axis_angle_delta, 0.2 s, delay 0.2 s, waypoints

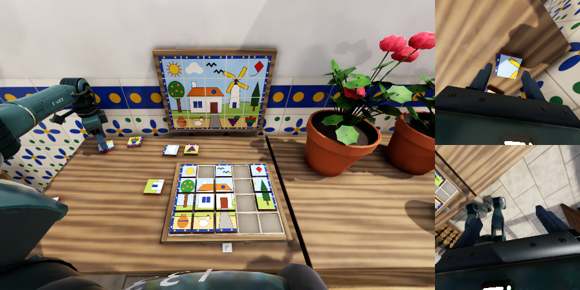R 303 -286 1081, 0 0 -100, 0 -100 0, 110. L 449 637 842, 0 1 -100, 62 78 0, 61. Base. Head 22 41. Camera 107 31 1296, 70 28 -66, 37 -93 0

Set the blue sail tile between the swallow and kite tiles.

right position: 0.0 0.0 0.0
left position: 0.0 -0.1 -1.5; rotation: -0.54 -0.40 -0.74 0.2
base: 0.0 0.0 0.0
